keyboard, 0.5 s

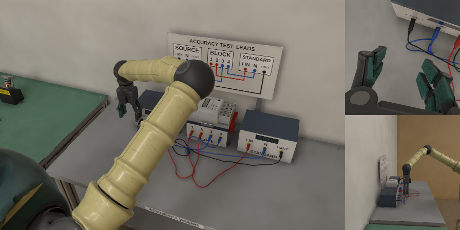R -224 819 1067, -1 100 1, 93 1 -38, 70. Base. Camera 975, -2 61 79, 100 4 0

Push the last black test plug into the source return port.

> a22 r55 s54 z42
